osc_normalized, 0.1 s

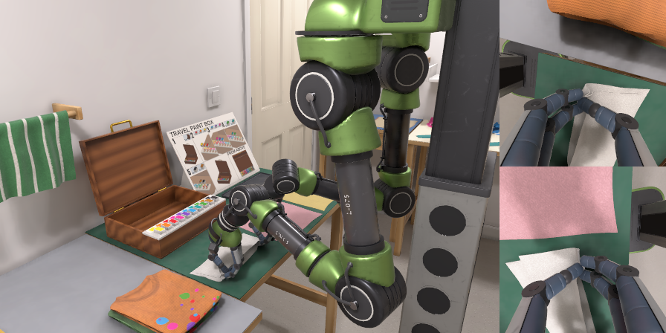R 371 -18 24, 0 0 -100, -100 6 0, 0, tips 0 -8 142, 12 5 142, -12 0 145. L 374 176 23, 0 0 -100, 99 15 0, 0, tips 0 1 140, 12 -8 143, -12 -2 146. Base. Camera -168 873 640, 52 -78 -34, -84 -54 -2

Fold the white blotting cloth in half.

[0.000, 0.000, 0.000, 0.000, 0.000, 0.000, 1.00, 0.000, -0.007, 0.008, 0.000, 0.006, 0.004, 0.000, 0.007, 0.007, 0.000, 0.000, 0.000, 0.000, 0.000, 0.000, 1.00, 0.000, 0.012, 0.010, 0.000, 0.000, 0.000, 0.000, -0.012, 0.010, 0.000, 0.000, 0.000]
